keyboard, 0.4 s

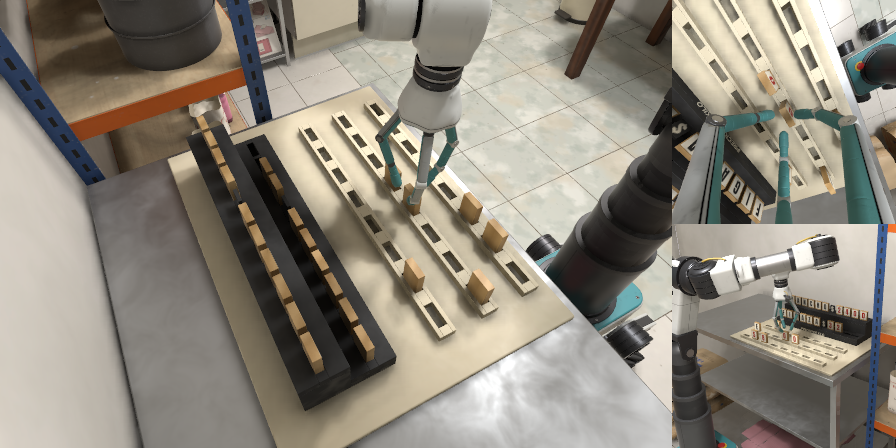R 97 555 467, -6 100 -3, 84 4 -55, 34, tips 0 -23 200, 21 12 200, -20 11 199. Base. Camera 1457, -4 81 58, 100 5 0

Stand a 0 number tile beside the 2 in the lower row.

> f14 w1 e1 x10 thumb 0 5 0 index -5 -3 0 middle 4 -2 0
